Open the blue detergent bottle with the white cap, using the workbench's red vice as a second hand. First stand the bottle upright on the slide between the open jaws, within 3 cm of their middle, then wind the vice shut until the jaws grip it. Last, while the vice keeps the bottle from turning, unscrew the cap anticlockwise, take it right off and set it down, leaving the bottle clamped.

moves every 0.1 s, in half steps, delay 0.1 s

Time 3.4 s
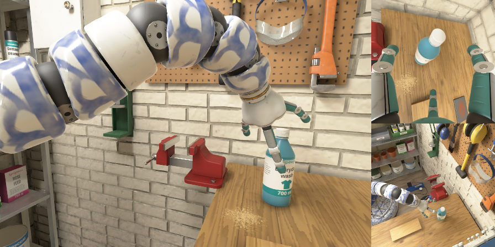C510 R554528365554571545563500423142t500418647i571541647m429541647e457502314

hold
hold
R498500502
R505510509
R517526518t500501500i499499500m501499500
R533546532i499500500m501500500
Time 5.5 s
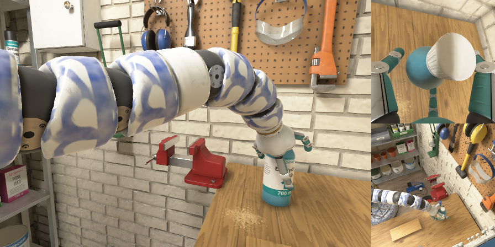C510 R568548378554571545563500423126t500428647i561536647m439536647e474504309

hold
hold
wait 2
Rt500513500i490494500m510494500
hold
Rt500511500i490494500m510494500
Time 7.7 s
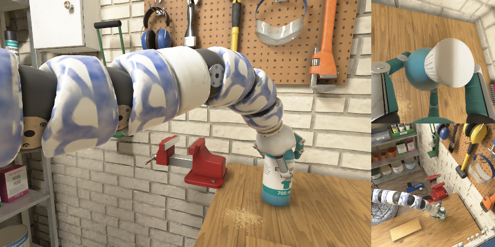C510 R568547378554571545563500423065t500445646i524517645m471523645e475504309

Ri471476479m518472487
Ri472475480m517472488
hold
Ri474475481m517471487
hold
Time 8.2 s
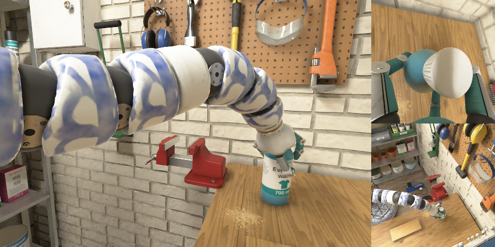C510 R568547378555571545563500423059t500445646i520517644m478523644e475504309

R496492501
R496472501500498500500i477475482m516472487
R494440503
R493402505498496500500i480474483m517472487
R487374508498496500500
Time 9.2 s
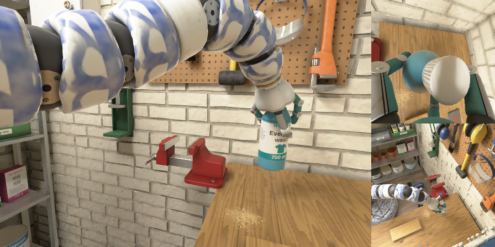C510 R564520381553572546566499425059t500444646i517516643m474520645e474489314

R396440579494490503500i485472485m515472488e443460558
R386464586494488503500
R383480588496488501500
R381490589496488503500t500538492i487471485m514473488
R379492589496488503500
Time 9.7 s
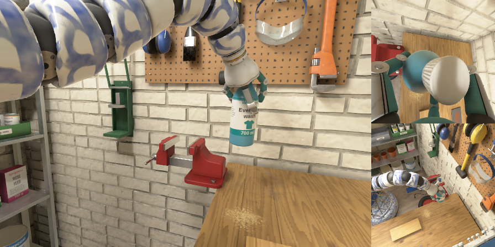C510 R546508395549574547572497430059t500443646i517516643m473519645e462482325

R381494589494488503500
R382496586494490503500i488471486m513473489e438482547
R381494589494488503500
R380494587496488503500
R384494584496488503500m512472489
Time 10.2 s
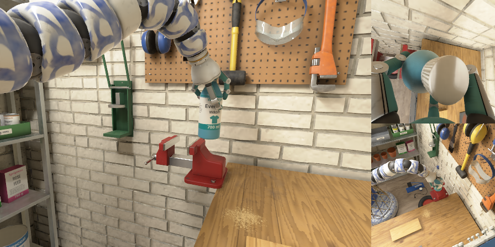C510 R523508413544576548577496436059t500442645i517515644m473518645e448479335

R399500574496490503500i488473486
R421508557e463504537
R448512537498496502500i489473487e472514530
R470508520e482514519
hold
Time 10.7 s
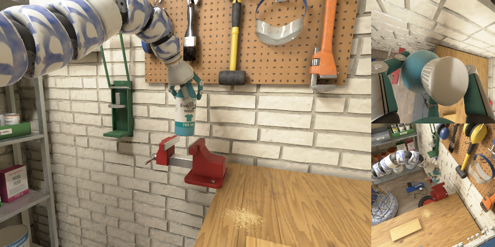C510 R504510426540578548581495441059t500442645i517514644m472517645e438479343

hold
hold
R496496499
hold
hold
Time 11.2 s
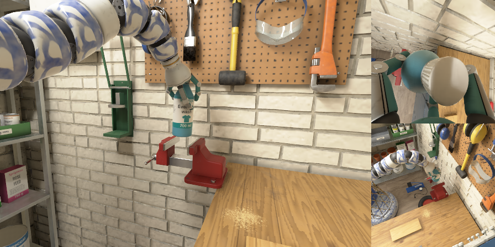C510 R503510427540578548581495441059t500442645i517514644m472517645e437480344

hold
R497496496
hold
R497496496
hold
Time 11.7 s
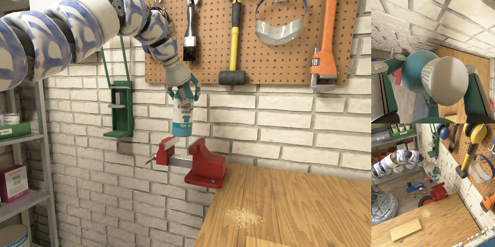C510 R503510427540578548581495441059t500442645i517514644m472517645e437480344

hold
R497506494497492496500e496514501
R497516492495486495500
R495532491495486493500
R497544490495488495500
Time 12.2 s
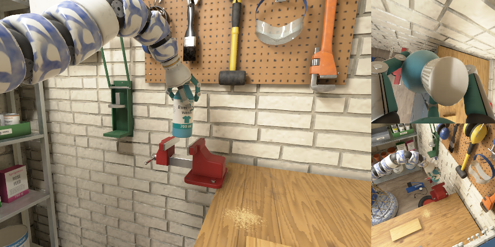C510 R503511427539578549583494444059t500442645i517514644m472517645e437481344

R497558492
R497566496
R498568498
R496566499
R496554499
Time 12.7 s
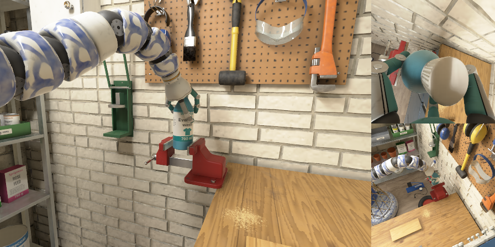C510 R503523426539578549585490448059t500442645i517514644m472517645e435489343

R496540499
R496524499
hold
hold
hold
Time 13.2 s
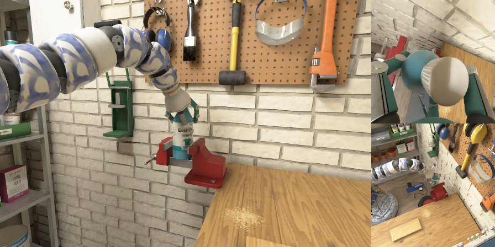C510 R503531426539578549585490449059t500442645i517514644m472517645e434494342

hold
hold
R498496500
R498496500500500500500
hold
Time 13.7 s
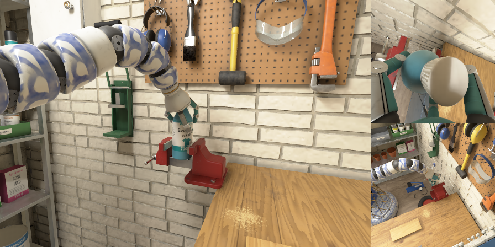C510 R503531426538578549585491449059t500441645i517514644m472517645e434494342

hold
hold
R498496498
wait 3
R498498500t500530496i490481491m512481492
Rt500510500i496494498m504494498
Rt500499500i501500500m499500500
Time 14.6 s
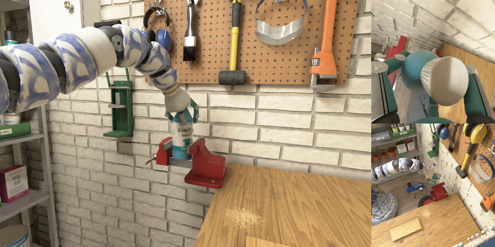C510 R503531426538578550585491449060t500441645i517514644m472517645e434494342

Rt500497500i503501500m497501500
Rt500496500i505501500m496502500
Rt500486500i530514501m477512501
Rt500479500i541520502m466518500
Rt500484500i534517501m474513500
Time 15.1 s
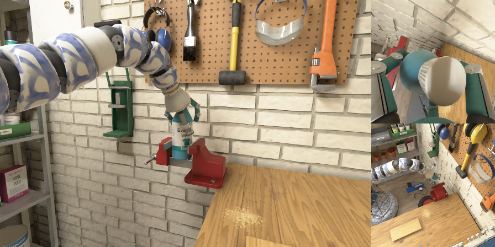C510 R503531426538578550585491449087t500430645i531521646m460524646e434494342

Rt500496501i519509500m488506500
Rt500507501
Rt500512501
Rt500511500
Rt500507500
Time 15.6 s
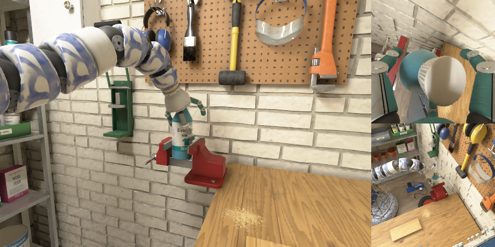C510 R503531426538578550585491449122t500429646i558534647m441534647e434494342

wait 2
R488484489t500497500i503501500m497502500
R479466479t500493500i506503500m494504500
R465438464500500498500t500492500i508504500m493504500
R453410452t500495500i505502500m496502500
R444394443t500493500i507504500m493504500
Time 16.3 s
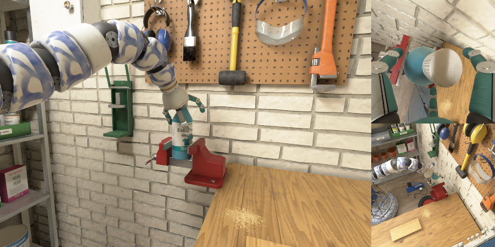C510 R500527423538578550585491449132t500426646i564537647m436537647e430493342

R434394442500504502500t500494500
R410418464503512506500
R389448487508522511500
R377482513510530513500
R373510529512534515500
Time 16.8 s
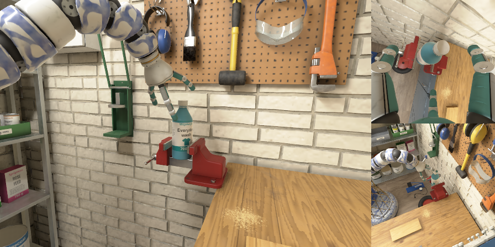C510 R487509415539577550583493445142t500418646i571541647m429541647e411485345

R382526538514534514500
R394534538514532514500
R404540537514532514500
R410548538516532514500
R415558540516532514500
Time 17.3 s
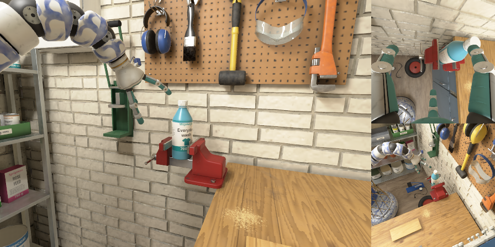C510 R465514421542577548569507428142t500418646i571541647m429541647e391488348

R420568539516532514500
R428574536516532514500
R436578535516530512500
R444584536518530514500
R450592535518530514500
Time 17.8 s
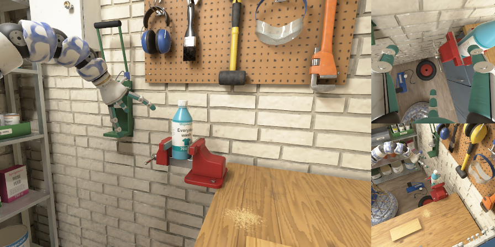C510 R450527429545576546551521416142t500418646i571541647m429541647e380497348

R460596534518532514500
R464600533518530514500
R470610532518530514500
R478616531518530514500
R484608528516526512500
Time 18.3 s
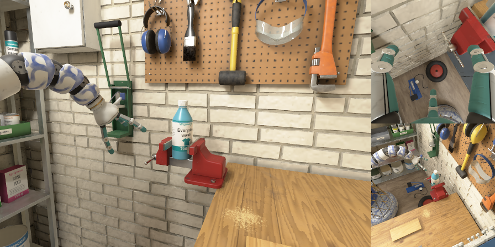C510 R443546436548575545530534411142t500418646i571541647m429541647e378509347

R489588522513522510500
R493556511509514507500
R495530505
hold
R500500500
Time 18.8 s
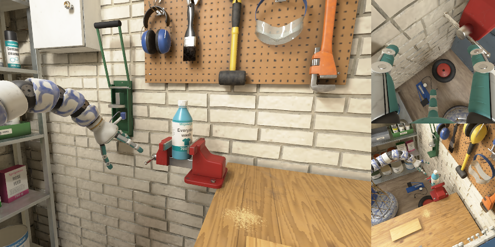C510 R440562440550575544515543411142t500418646i571541647m429541647e380517347

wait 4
R500496500
hold
hold
R498498500
hold
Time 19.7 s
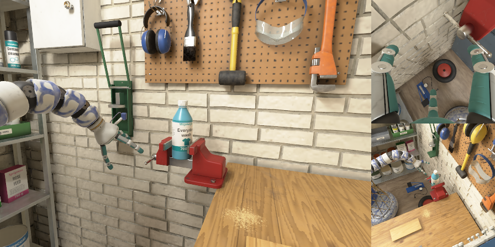C510 R441562440550575544515543411142t500418646i571541647m429541647e381518347

hold
hold
Rt500495498i504502498m496502498
Rt500486492i512507492m488507492
Rt500478485i520511486m480511486
Rt500478483i521512484m479512484
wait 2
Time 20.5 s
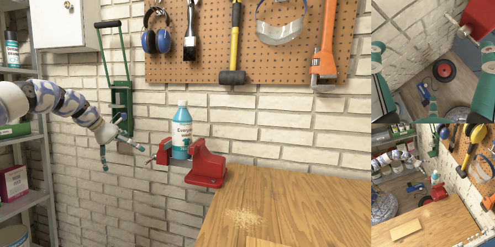C510 R441562440550575544515543411142t500398633i588551636m412551636e381518348

Ri503502497
hold
R502500500
R518510500
R534524501m500500499
R544538498
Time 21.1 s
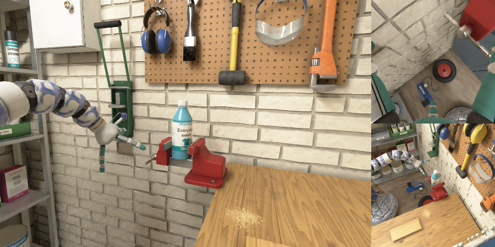C510 R441563440550575544515543411142t500391627i595555629m405555629e381518348

R540548495500502500500
R523556491
R509560489
R501564492
R500566500
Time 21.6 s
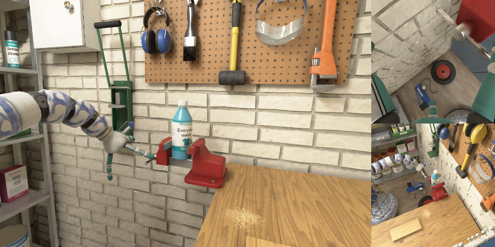C510 R448572440550575544514543411142t500391627i595555629m406554630e388522347

R502572516502498500500
R506578527502496502500
R508568531502494502500i496499503
R508550529i495499504e538512515
R507534525500494502500i494498505
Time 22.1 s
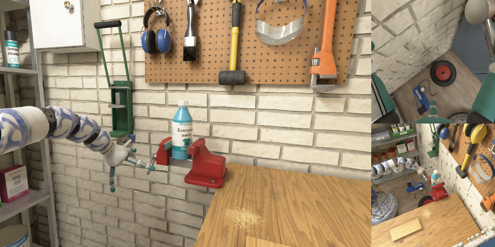C510 R449585442551574544515543411142t500391627i599556626m406554630e393527348

R505522526500494502500
R507518525500494502500e521516519
R506516527i496498503
R509512535500494502500e522506527
R512500547502492500500e527486539
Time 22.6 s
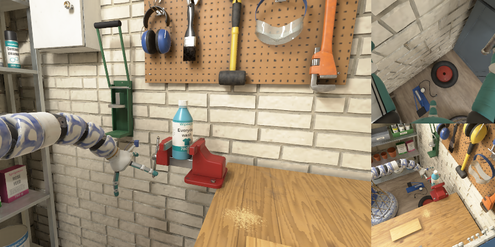C510 R451591447549574545517543411142t500391627i595556628m406554630e398529352

R515494554502490500500i498498502e526470547
R518478562502490500500i500497501
R521462568500488502500
R521438566500488502500i501496501
R518420558i502496500
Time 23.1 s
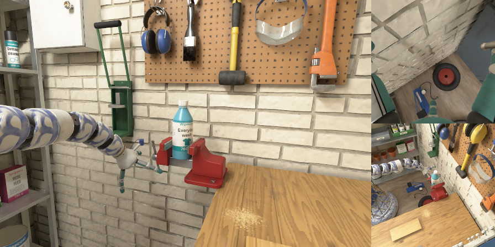C510 R454591456547574548521543412142t500391627i592557630m406554630e403523360

R513408539500492498500i504496499
R511400521i506497498
R508398499i508498496
R503398479498500498500i510499494
R496408458498504498500i512500491
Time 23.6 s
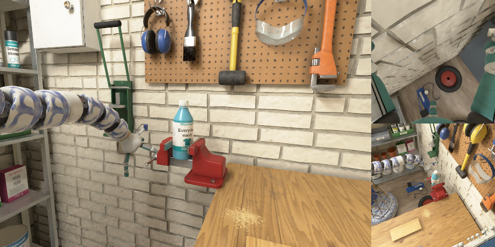C510 R456575464544574551524544414142t500391627i588553635m406554630e406514365

R492420439498508498500i513502489
R487444421498510498500i513504487
R484468411497512496500i514507486
R482498408498514498500i515509484
R480524410500514498500i515513483
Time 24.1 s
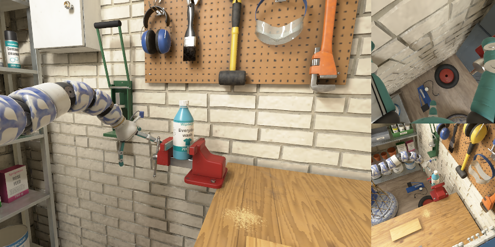C510 R453562454546575549521544413142t500391627i591545635m406554630e401519357

R481546420500514498500i512514483
R483570434500512498500i508512486
R490580455i503508492
R493590475i501504496
R499596496i499504498
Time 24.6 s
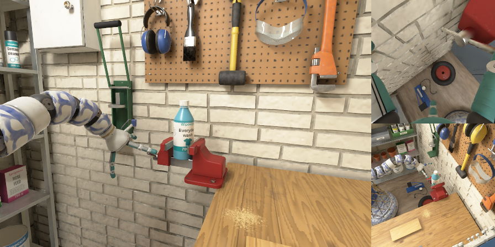C510 R450570440550574545516543411142t500391627i604556621m406554630e396529346

R504594516502500502500i496503500
R511588535500496502500i494502502
R517576554503490504500i492500503
R521556568501488504500i492499503
R525528577503486504500i493498503
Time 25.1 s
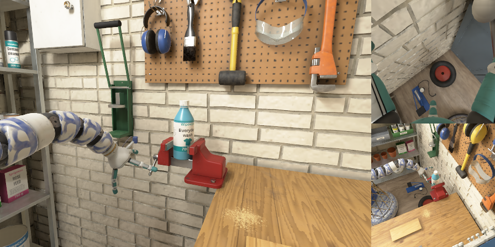C510 R451587443551574544516542411142t500391627i603560620m406554630e397533348

R522506574503486504500i495497502
R521488566502488502500i497497500
R517476554500488502500i500496498
R514466547i501498495
R511462537500492500500i503498494
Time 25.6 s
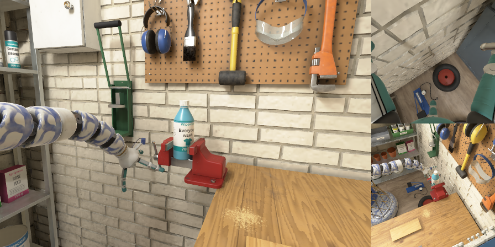C510 R456590457547574548522543412142t500391627i597562625m406554630e404522361

R510462527500492500500i504498492
R509464519i506499490
R508462515i507499489
R508468511i508499487
R505478505498496498500i508499488
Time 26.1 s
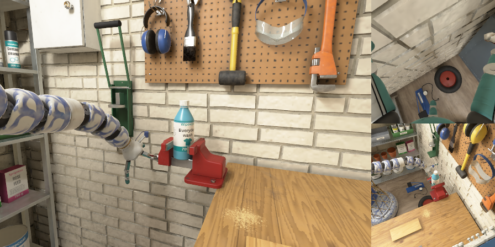C510 R457584463545574550524544414142t500391627i597561625m406554630e407516365

R504486501i508498488
Ri508498488
Ri508497488
Ri508497488
Ri509497488
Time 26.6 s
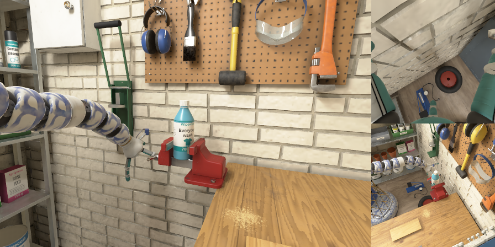C510 R457582464544574551524545414142t500391627i598560624m406554630e407515365

Ri508497488
Ri508497488
R499500496i508498488
R489510491i507498488
R470500488i507499488
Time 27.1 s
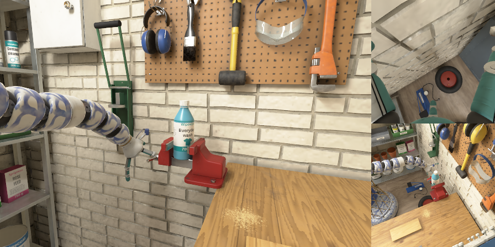C510 R457582464544574551524545414142t500391627i601557624m406554630e407515365

R448476487496498497500i505500489
R440440488495500495500t500510508i488495507m509495507
R456400488495502493500t500512510i482494513m511493508
R480374483490504489500t500511509i486494510m511494508
R501366478488506489500t500512509i488496508m508495506
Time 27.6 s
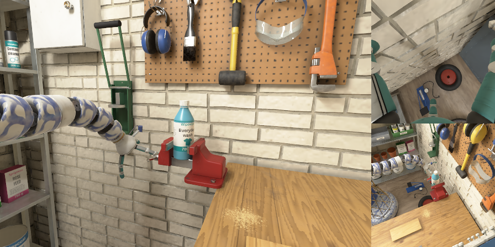C510 R450576462544574550525543414142t500398633i592550632m412551635e401518362

R513358476488508489500t500512508i489495508m511494508
R521358473488508489500t500512508i489494509m511494508
R524356469487508490500t500510505i490495507m510494506
R529360464485510490500t500509503i490495505m510494503
R531364463487510490500t500507502i488493503m510494502
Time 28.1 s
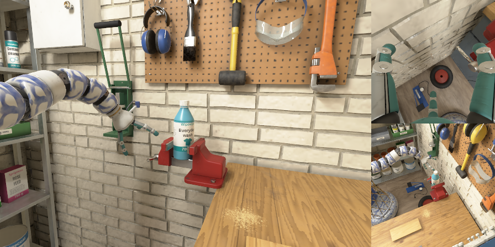C510 R452550457551574543525535410142t500415645i576544644m427542645e397509364

R533382463487508490500t500505501i490494502m512493501
R535394459487508492500t500504500i489493500m511494500
R541396456485508492500t500505500i490494500m510494500
R544400452485510492500t500509500i490495500m510495500
R548408453485508492500t500510500i490494500m510494500
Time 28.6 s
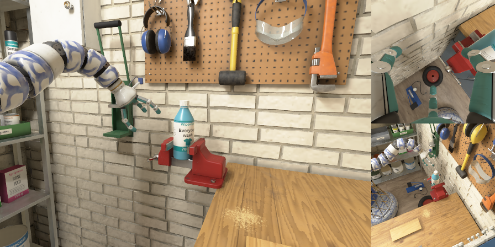C510 R459527450557575534522526406123t500425647i559534647m443533647e398498367

R552420449485508492500t500509500i490494500m510494500
R561426443483508492500t500508500i490494500m510494500
R566434437483510494500t500508500i490494500m509495500
R570442434483510494500t500509500i491495500m504498500
R574452434483510494500t500509500i496498500m504498500
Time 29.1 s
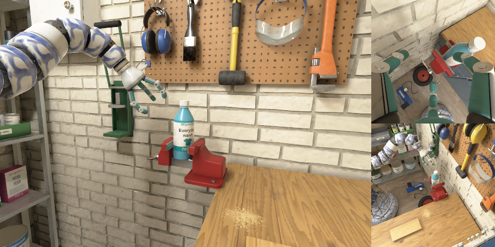C510 R470511439563575523518515403092t500439647i545526647m457525647e402488369

R581462427481510494500t500510500i497498500
R583470424481510496500t500510500
R576478433483508496500t500500499i496498499m504498499
R560484448488506498500t500510498i483491496m516490496
R536490467t500503500i496498500m503498500
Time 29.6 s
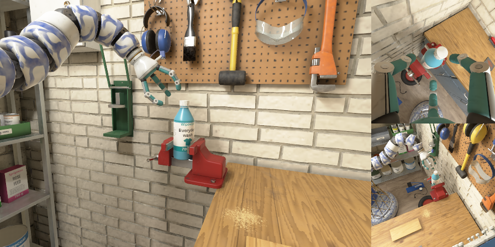C510 R485504426566575511512503401076t500452647i539522647m461523647e411483368

Ri503502501m496502501e517490490
hold
hold
Rm498501500
R498498498
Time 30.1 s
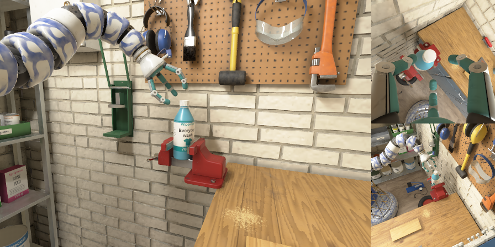C510 R490503422566574507511500401073t500455647i538522647m462522647e415482366

hold
hold
R506508499t500501500
R516518500i499499500m502499500
R526530501t500505499i494496499m506497499
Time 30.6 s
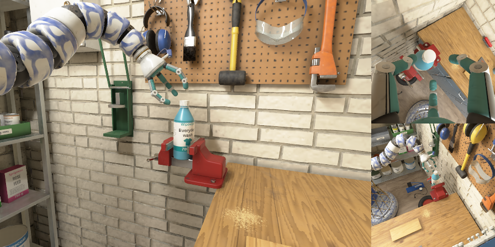C510 R491504422566574507511500401073t500455647i538522647m461522647e415482366

R534536501t500501500i499499500m501500500
R534536501
R530532500
R518522500
hold
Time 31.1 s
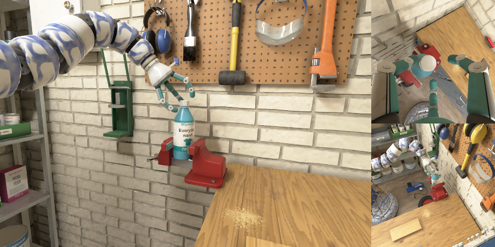C510 R497511422566575507511499401070t500457647i537521647m463522647e419484365

hold
Rt500505500i496498500m504497500
hold
Rt500506500i496498500m504497500
Rt500506500i495497500m505497500
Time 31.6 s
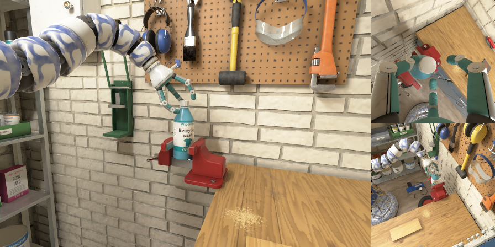C510 R498512422566575507511500401063t500461647i534520647m465520647e420485365

Rt500506500m505498500
Rt500501500i495497500m505498500
Ri495497500m505497500
Ri495497500m504497500
Rt500500499i495497500m504497500
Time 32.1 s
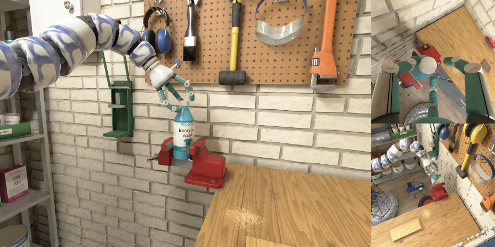C510 R498512422566574507511500401052t500463647i528516647m472516647e420485365

Ri495497500m505497500
Ri495497500
Ri495497500m505498500
Ri495497500m505497500
Ri495497500m505497500
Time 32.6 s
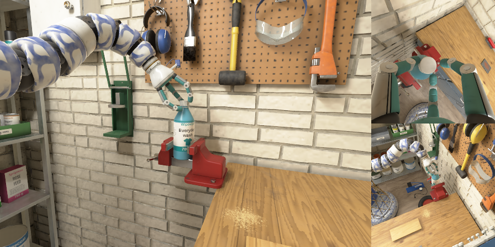C510 R498512422566575507511500401042t500462647i521512647m478513647e420485365

Ri495497500m505497500
Ri495497500m505497500
Ri495497500m505497500
Ri495497500m505497500
Ri495497500m505497500
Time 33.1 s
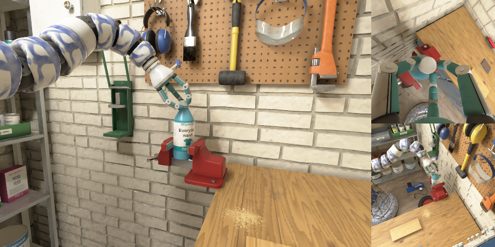C510 R498512422566575507511500401031t500462647i514508647m485509647e420485365

Ri495497500m505497500
Ri499499499m505497499
Rt500513497i485491490m515492491
Rt500526491i472484477m527484478
Rt500535484i464479465m535479465
Ri468479468m530479470
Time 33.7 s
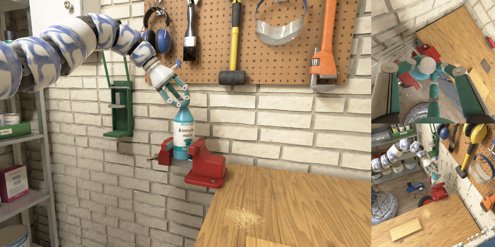C510 R498512422566575507511500401020t500464646i507506645m494506644e420485365

Rt500534485i469478470m527479473
Ri470478470m527478473
Rt500533485
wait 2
R496494499500494500500i470477470m526477473
R496494499500486500500
R500496498500476500500
R499496496500466500500i472477470m526477473
R501496496500456500500i473476472
